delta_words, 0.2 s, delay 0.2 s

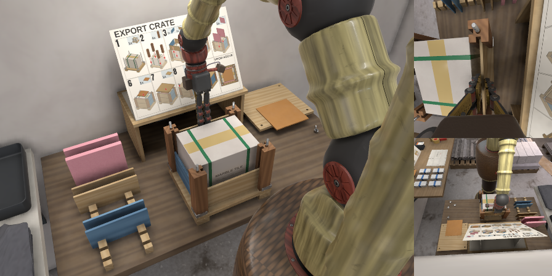R -32 706 874, 7 98 -16, -43 18 89, 8. Base. Camera 917, -2 67 74, 100 3 0

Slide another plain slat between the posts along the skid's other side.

R down 64 near 1 tipnear 1 tipright 1 close 2 B500500500
